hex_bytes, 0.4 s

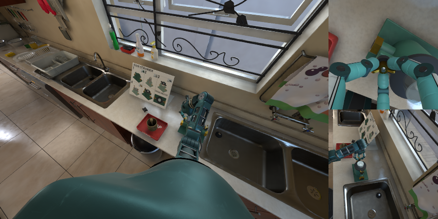R 157 659 427, 0 100 0, 88 0 -48, 17, tips 0 -16 152, 14 8 153, -15 9 153. Base. Camera 799, 0 80 60, 100 0 0

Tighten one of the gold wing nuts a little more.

8048057FF7FF801A1EF038008177F67B37D07E58207E67E8800800800
